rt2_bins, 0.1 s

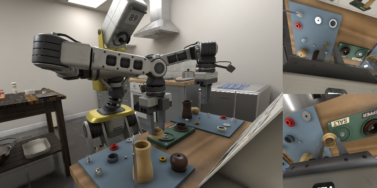R 423 -42 66, 0 0 -100, -8 100 0, 40. L 445 214 126, 0 -1 -100, 13 -99 1, 24. Base. Camera 792 -356 284, -81 56 -19, 58 81 -5

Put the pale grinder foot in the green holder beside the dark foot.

0 127 138 128 128 128 130 176 134 144 136 129 128 130 200 128 128 128
